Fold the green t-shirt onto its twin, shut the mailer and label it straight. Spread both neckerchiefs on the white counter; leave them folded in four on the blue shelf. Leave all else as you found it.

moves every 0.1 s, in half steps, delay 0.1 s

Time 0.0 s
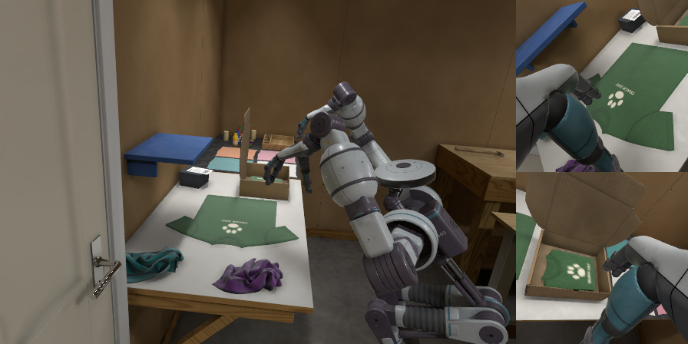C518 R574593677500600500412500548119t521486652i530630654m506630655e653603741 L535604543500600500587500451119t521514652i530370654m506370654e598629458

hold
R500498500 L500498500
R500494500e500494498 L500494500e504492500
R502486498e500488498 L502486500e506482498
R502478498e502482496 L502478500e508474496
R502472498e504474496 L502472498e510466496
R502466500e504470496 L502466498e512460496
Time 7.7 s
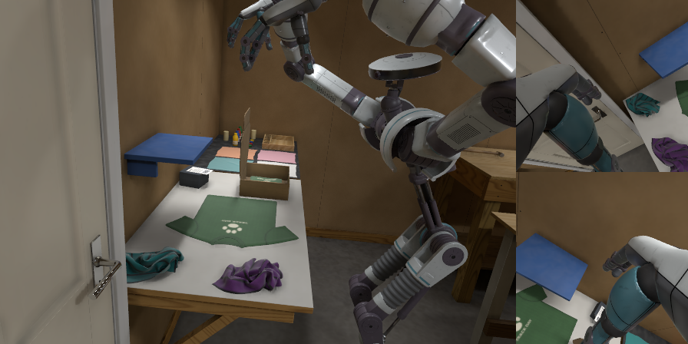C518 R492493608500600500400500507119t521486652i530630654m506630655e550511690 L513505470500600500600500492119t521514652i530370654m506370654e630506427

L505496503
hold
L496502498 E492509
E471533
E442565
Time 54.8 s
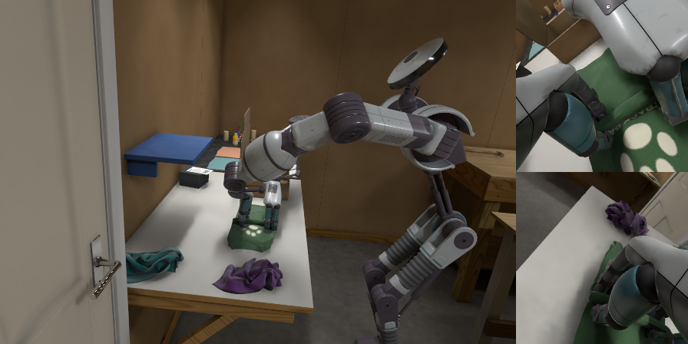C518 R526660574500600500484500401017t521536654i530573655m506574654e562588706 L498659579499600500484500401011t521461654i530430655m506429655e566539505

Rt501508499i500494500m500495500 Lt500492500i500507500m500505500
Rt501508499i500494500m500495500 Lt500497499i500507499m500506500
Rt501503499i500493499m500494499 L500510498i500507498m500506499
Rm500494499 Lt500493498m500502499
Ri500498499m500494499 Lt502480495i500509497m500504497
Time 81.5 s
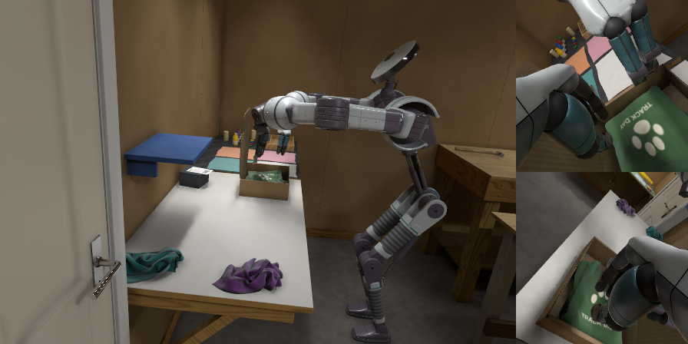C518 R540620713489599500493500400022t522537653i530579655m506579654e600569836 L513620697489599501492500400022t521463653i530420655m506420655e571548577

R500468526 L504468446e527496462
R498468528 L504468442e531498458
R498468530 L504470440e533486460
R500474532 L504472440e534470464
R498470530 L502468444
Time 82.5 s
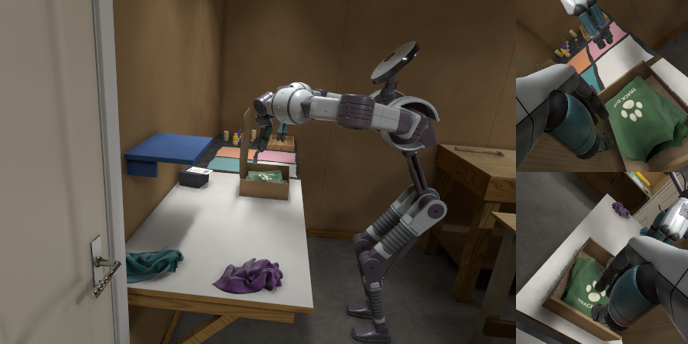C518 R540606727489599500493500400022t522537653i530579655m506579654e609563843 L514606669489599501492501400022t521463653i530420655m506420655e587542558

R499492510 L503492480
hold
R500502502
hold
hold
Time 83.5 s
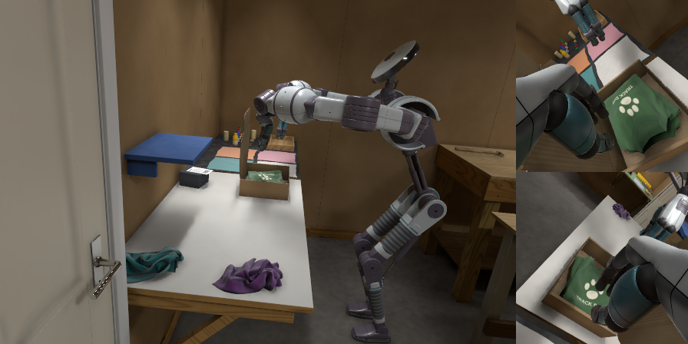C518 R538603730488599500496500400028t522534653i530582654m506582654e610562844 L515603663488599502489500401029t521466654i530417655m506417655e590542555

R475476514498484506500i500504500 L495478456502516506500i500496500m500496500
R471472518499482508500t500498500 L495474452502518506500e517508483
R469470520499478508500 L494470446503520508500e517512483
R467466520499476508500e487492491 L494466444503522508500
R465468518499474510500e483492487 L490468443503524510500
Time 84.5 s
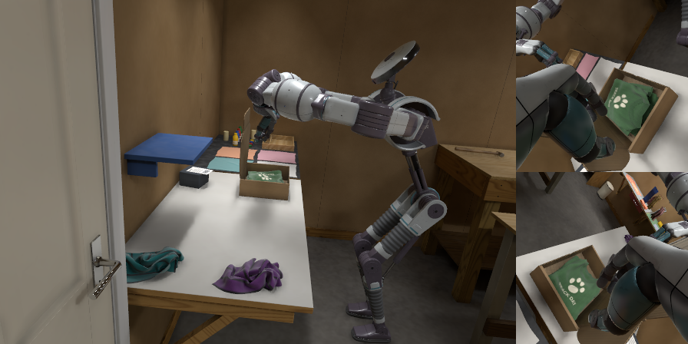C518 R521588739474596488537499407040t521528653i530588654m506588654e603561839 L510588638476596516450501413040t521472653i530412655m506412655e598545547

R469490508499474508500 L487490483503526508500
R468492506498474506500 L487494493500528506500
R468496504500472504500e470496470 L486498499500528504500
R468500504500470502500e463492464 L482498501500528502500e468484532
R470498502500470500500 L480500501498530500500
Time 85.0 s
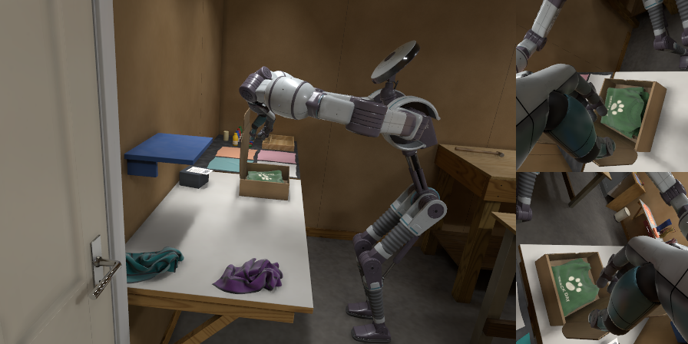C518 R513585740473594479559500419040t521528653i530588654m506588654e596562832 L507585635475594525430500429040t521472653i530412655m506412655e594544551

R470500502502472500500 L478500502498530498500
R470496502502472502500 L476498502498528500500
R472500502502472500500 L474500504498528500500e459484547
R472500500502472500500 L474500504498528500500e459476551
R474498498502472500500 L472498506498528500500
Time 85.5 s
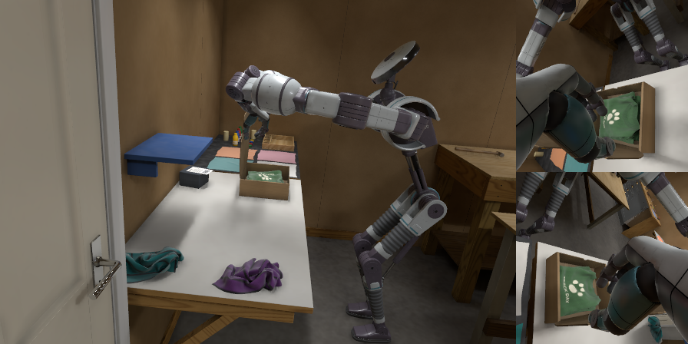C518 R506585741479594472579499438040t521528653i530588654m506588654e586561822 L501585636483594530413500450040t521472653i530412655m506412655e584541561

R476502498502472500500 L472500506498528500500
R476500498502474502500 L470498506498528500500e460488557
R480500497502476502500 L472500506498524500500e466476557
R484500495502478500500 L476500508498520500500
R488502495502482500500e482486467 L480500507498518500500
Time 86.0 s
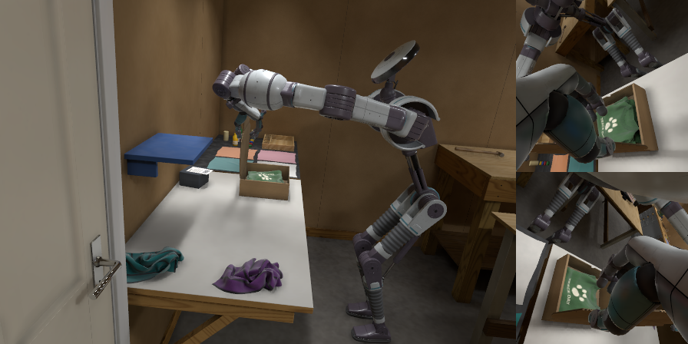C518 R500585740486594468591500459040t521528653i530588654m506588654e578559810 L494585637491594534404501473040t521472653i530412655m506412655e574537575

R488498495502486500500e488476475 L480500505498516502500
R492498497502488502500e489474481 L484500505498512502500
R494502498502490500500e493480484 L490500503498508500500
hold
hold
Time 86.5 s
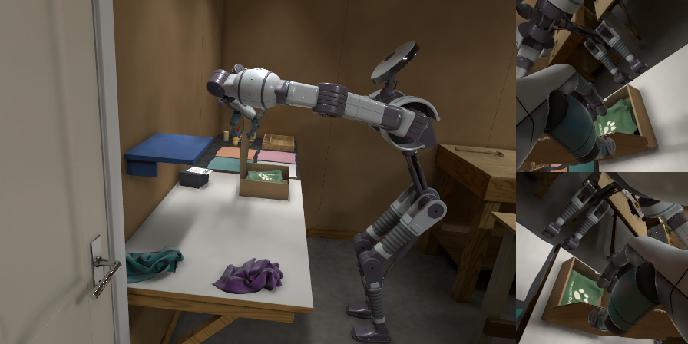C518 R498585739490594467596499470040t521528653i530588654m506588654e574555803 L490585639495594534401500484040t521472653i530412655m506412655e569536584

L500500500
hold
L500502502
R498508498 L500508504
R498518494 L499518508
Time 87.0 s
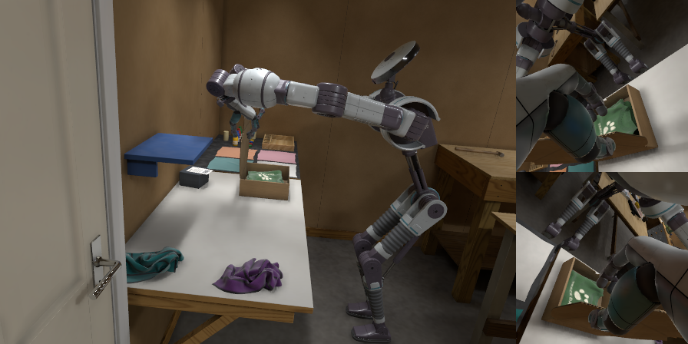C518 R498585739490594468595500470040t521528653i530588654m506588654e574554802 L490585639495594534401500484040t521472653i530412655m506412655e569536585

R497528490500500502500 L499528512500502500500
R497534490 L499536514
R499538490 L499538516
R499540488 L499538516
R497538488e498514496 L501538518
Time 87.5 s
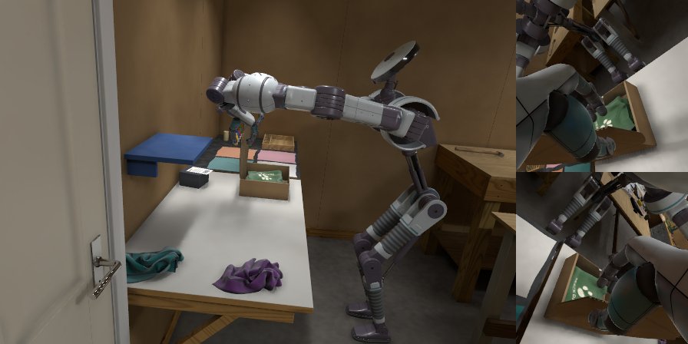C518 R497593737489594468595501470040t521528653i530588654m506588654e573558802 L490593642495594534401500485040t521472653i530412655m506412655e568539585

R497538490e498512496 L501538516
R497528490 L501532514
R500524494 L501524510e500516498
R500512496 L500510506
L500504500
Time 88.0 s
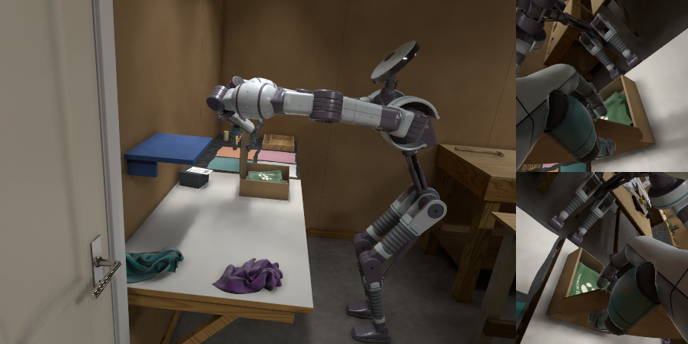C518 R496601734489594468595500470040t521528653i530588654m506588654e573562801 L490601646495594534401500485040t521472653i530412655m506412655e567542586

hold
hold
Rt500503500i500499500m500499500 Lt500496500i500502500m500502500
R500502502t500506500i500496500m500496500 L500500500t500493500i500506500m500505500
Rt500506500 Lm500505500
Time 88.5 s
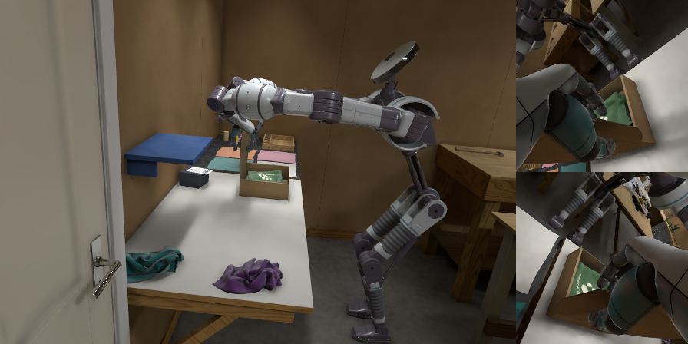C518 R497601734489594468595501470038t521529653i530587654m506588654e573562801 L490601646495594534401500485037t521470654i530413655m506413655e567543586

R502500500t500505500i500496500m500496500 Lt500494500i500506500m500505500
R502500500t500504500i500496500m500496500 L502500500t500495500i500506500m500505500
R502500500t500504500i500496500m500496500 Lt500495500i500506500m500505500
R502500500t500504500i500496500m500496500 L502500500t500495500i500506500m500505500
R504500500498498500500t500505500i500496500m500496500 L502500500t500495500i500506500m500505500
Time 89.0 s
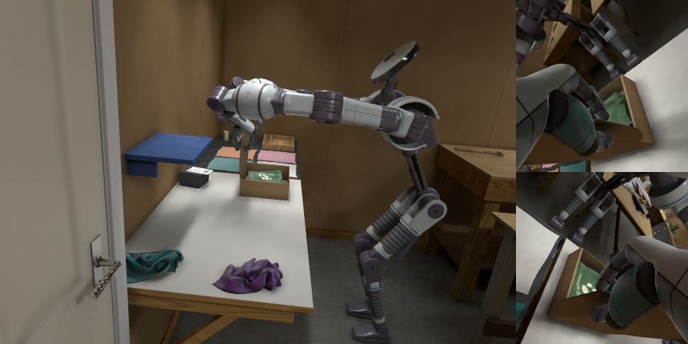C518 R497601734489594468595501470023t522537653i530581654m506581654e573563802 L491601646495594534401500485018t521461654i530423655m506421655e567543586

Rt500505500i500496500m500496500 L504500500t500495500i500506500m500505500
R502500500t500505500i500496500m500496500 Lt500495500i500506500m500505500
R504500500t500505500i500496500m500495500 L504498500t500495500i500506500m500505500
R506500500t499505500i500496500m500495500 L504500500t500494500i500506500m500506500
R506500500t499505500i500496500m500495500 L506500500t500499500m500506500
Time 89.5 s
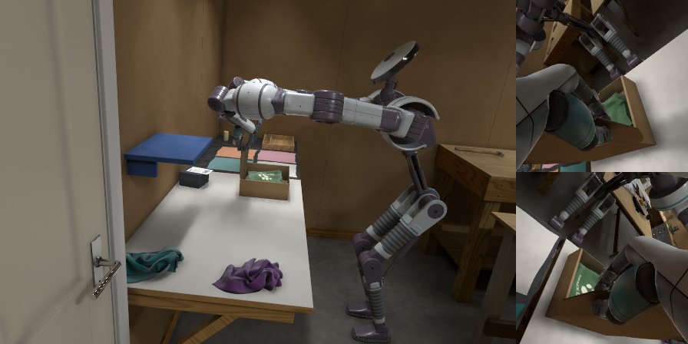C518 R498601734490594467596500471010t522544654i530574654m506574654e573563803 L491601646495594534401500485004t522455654i530432655m506429655e567543585

R506498498t500500499i500495500m500495500 L506500502t500496498i500503498m500502498
R506500498t500499499i500495500m500495500 L508500501t501490496i500505497m500502497
R506500498i500495500m500501500 L506500502t501484494i500507496m500503497
Ri500495500m500502500 L504498500502500502500t501485495
Rt500506499i500498499m500498499 Li499508497m501505498
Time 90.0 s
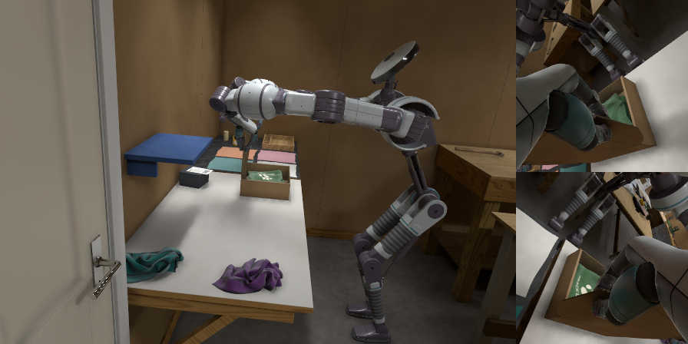C518 R499601734490594467596500471004t521544653i530567655m506570655e574564804 L493601646495594534401500485000t522452653i530435654m505430654e568542583

Rt501510497i500496497m500495498 L502500500500500500500t501487496
Rt501514496i499494497m500494498
hold
hold
Rm501494498
R502498498500504500500 L500498500500498500500
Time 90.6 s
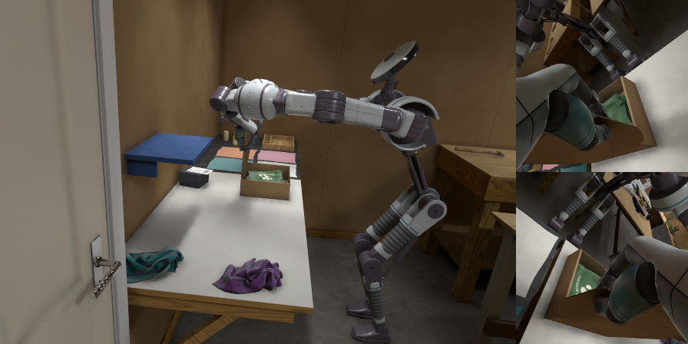C518 R499601734490594467596500471000t521547653i529565654m505569654e574564804 L493601646495594534401500485000t522452653i530435654m506430654e568542583

R504498498500506498500 L502498502500494500500
R506500498500510498500 L504498502500488500500
R508500497500514500500e511496519 L506500504500486500500
R510498495502520500500 L508500503502482500500e514502475
R510496493502522500500 L510498505502478500500e520502469
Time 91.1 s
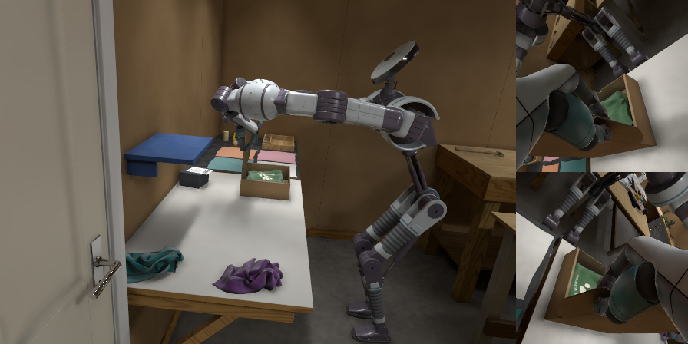C518 R500602734488594468594500465000t522547653i529565653m506568655e576564807 L494601646492594533402500478000t522453653i530436654m506430654e570542581

R511502491500526500500 L512500505500474500500e524502464
R509498491498528500500 L513496507502472500500e524496464
R513500491498530500500 L515500509502472500500e524500464
R513500489498530500500 L515500511502470500500e524500464
R511498487498530500500i500497499 L513498511502470500500t501485495i500506498e526498464
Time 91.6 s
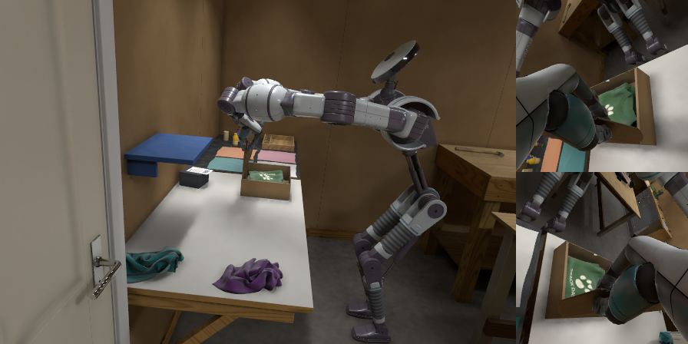C518 R503601733481594473583500444000t522546653i529564653m506568654e581564815 L496601647485594530410500456000t522453653i530436654m506430654e576542572

R511498485498528500500 L513498511502470500500e526498466
R511500485500528500500 L513498511502472500500
R511500485498528500500 L511498513502472500500
R509500485498530500500 L511500513502470500500
R509500485498530500500 L511498515502470502500
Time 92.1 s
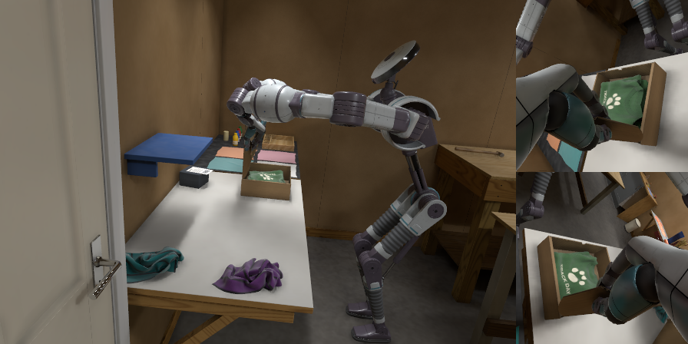C518 R505601730474594479565501424000t523546653i529564654m506567654e587564822 L499601648478594525425500434000t522453653i530436654m506431654e582540564

R509500485498530500500t499513495i500496498m500497498e520492523 L511498513502472502500
R509500485498528500500 L511498513502472500500
R507500483498528500500 L509498513502470500500
R505500486500528502500 L507498516502470502500e523496478
R505500484500530502500 L507498516502472502500m500502499e521498481
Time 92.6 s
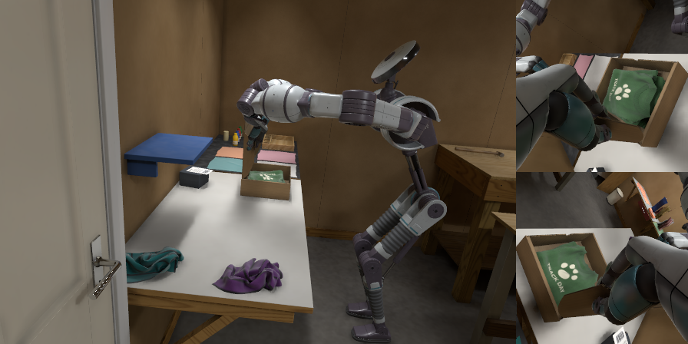C518 R507601728470594486543500410000t523546653i529565653m506566653e592563828 L501601651472594518445500417000t522453653i530436654m506431654e588538558

R505498484498530500500 L507496514502472502500e521492482
R505500484498528500500 L507498516502472500500e517492487
R505498484498528502500t498513496m500499500 L507496516502472500500
R503502486500528500500 L505500516502470500500
R501498486500530500500e506478506 L503496516502470502500
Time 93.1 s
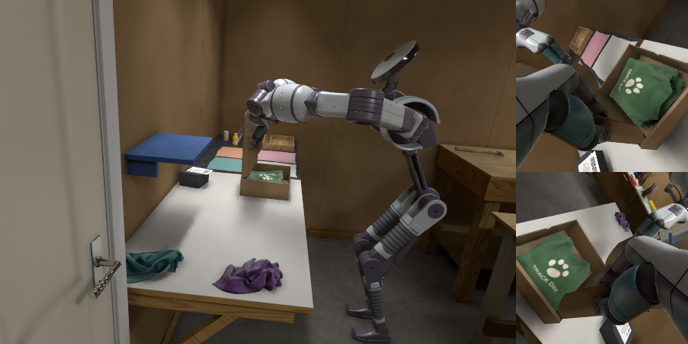C518 R508601724467594495517500402000t522546652i529565653m506565653e595560831 L503601654468594511468500405000t522453653i530436654m506432654e593536554

R501500484500530502500e506478506 L503498516500472502500
R501500484500528502500e502480500 L503498516500472502500
R501500484498528500500e502480500 L503496518500472502500
R499498484498528500500 L501496518502472502500
R499502484500530502500 L501500516502472500500
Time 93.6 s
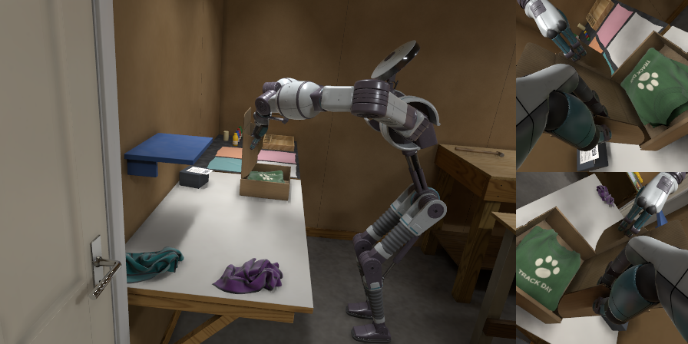C518 R508601721467594503491500400000t522547653i529566654m506566654e596555832 L503601657466594502495500400000t522453653i530436654m506432653e596528554

R497500484500530502500 L501498516500472500500
R497500484500530502500 L499496516500472502500e504450522
R497500486500528500500 L499496518500470502500e502444528
R497500484500528500500 L499496518500472500500e501436536
R495500486500526502500 L497496516500474500500e499432542
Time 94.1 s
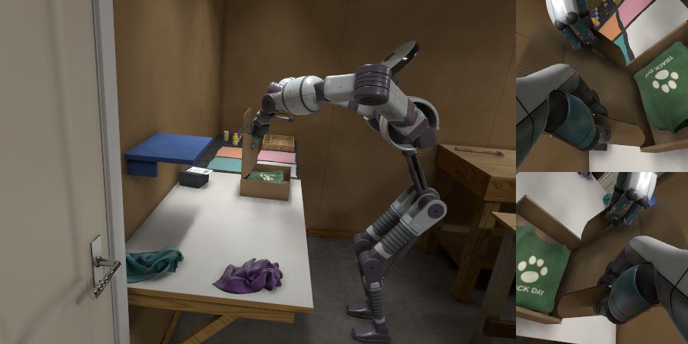C518 R507601718469594512465500406000t522547653i529566654m506566654e594551830 L503602660467594493521500402000t522453653i530435654m506433653e597517558

R495502488500524502500 L499500514500476500500
R495500488500520502500 L499498514500480502500
R495500490500516500500 L499498514500486502500e500440550
R497500492502512500500 L499498512500490500500e502430562
R498500494502510500500 L498496506500492500500e504436558
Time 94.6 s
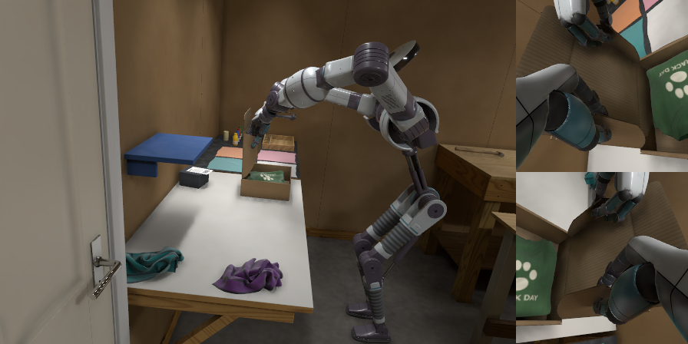C518 R506601716472594518447500415000t521547653i529566654m506566654e592548827 L502602663469594487541501409000t522453653i530435654m506433653e597501570

hold
hold
hold
hold
hold
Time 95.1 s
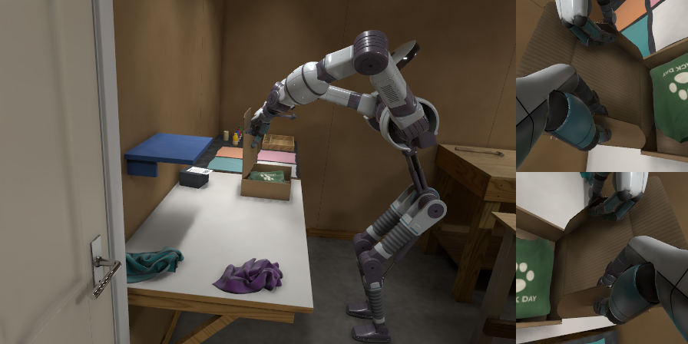C518 R506601715473594520443501418000t521547653i529566654m506566654e591548826 L502601663470594486544500410000t522453653i530435654m506433653e597493577

hold
R502500502500490502500t500507498i500497499m500499500 L502496500498508500500t500492498i500504499
R504500506500482502500t499500500i500499500m500499500 L504496496498516502500t501500500i500500501
R502500506500478500500t500499500i500501500m500501500 L503498490500520500500t500501500i500499500m500499500
R502500506500478500500e511500511 L503500488500522500500
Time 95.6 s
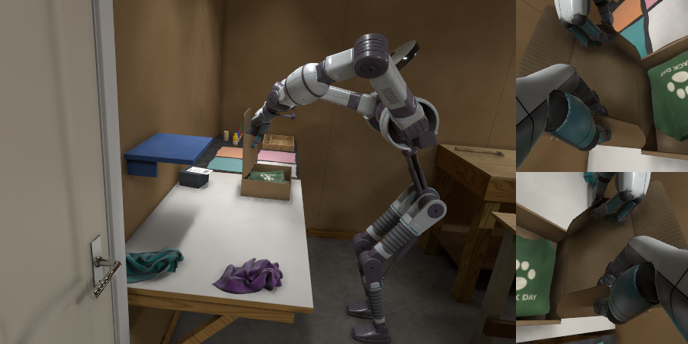C518 R506601716470594518448500414000t521546653i529566654m506566654e592548827 L502601663468594486539500408000t522454654i530434655m506433653e597497573

R502500506500480500500t500500499i500502500m500502500 L501500488500522500500t500499499i500498499m500498500
R503500508498480500500i500502500m500502500 L501500490500522500500t500500499m500498500
R503502510498480500500t501498499i500506500m500506500 L501500490500520500500t500503499i500494500m500495500
R503500510500480500500t502493500i500510501m500511501 L501500492500518500500t500507499i500489500m500490501
Rt502488500i500513501m500513501 L502500494500512500500t500510499i500487500m500487501
